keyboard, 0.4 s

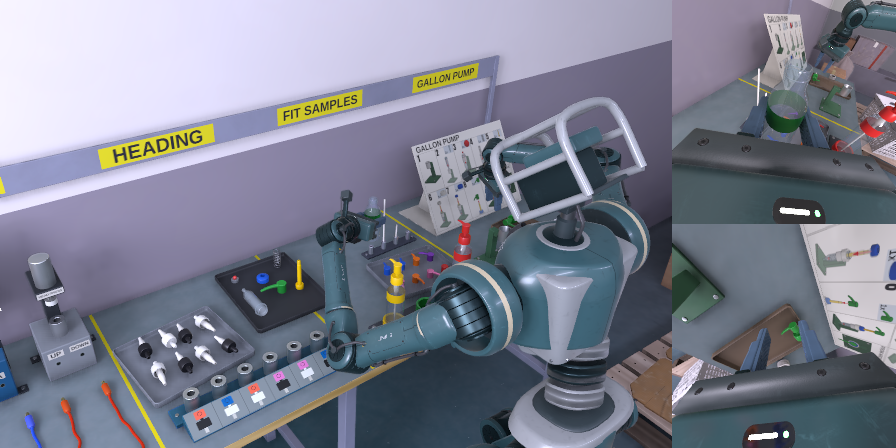R 504 923 1684, 17 95 25, -34 -18 92, 40. L 107 832 1424, 55 24 80, 82 0 -57, 42. Base. Camera 1052, 0 51 86, 100 0 0

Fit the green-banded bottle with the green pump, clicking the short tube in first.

R> d63 f40 w52 k4 q14 l10 L> x9
